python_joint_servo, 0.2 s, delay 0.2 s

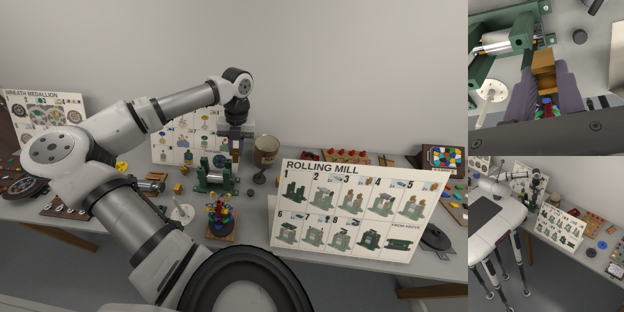R joints -70 108 77 114 64 97 -51, 636 64 1080, -10 -1 -100, 6 -100 0, 21. Torso joints 664. Base. Head 9 46. Camera 250 12 1458, 69 10 -72, 15 -99 0
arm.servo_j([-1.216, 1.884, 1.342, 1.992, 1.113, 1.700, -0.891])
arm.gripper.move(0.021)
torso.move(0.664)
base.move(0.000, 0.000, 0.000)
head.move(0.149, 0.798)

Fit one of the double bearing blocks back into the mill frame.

arm.servo_j([-1.289, 1.857, 1.347, 2.011, 1.136, 1.722, -0.801])
arm.gripper.move(0.000)
head.move(0.147, 0.798)
